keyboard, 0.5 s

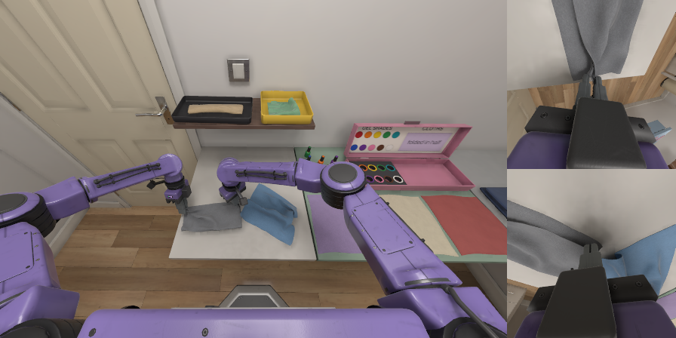R -80 647 361, 0 100 0, 73 0 68, 1. L -290 642 322, 1 94 -33, -11 -33 -94, 10. Base. Head 0 50. Camera 679, 0 77 64, 100 0 0

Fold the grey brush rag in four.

R> f6 w5 e1 x1 L> a2 r1 w2 k17 e3 l3 x4
